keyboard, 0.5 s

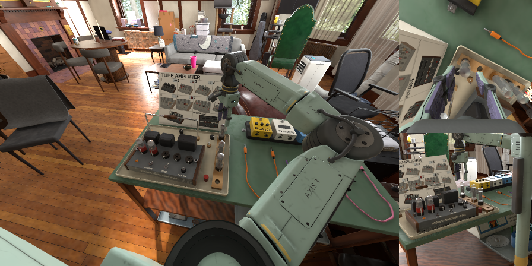R 119 389 499, 0 100 -1, 28 -1 -96, 44. Base. Camera 536, 0 69 72, 100 0 0

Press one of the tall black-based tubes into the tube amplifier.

> f23 w1 e1
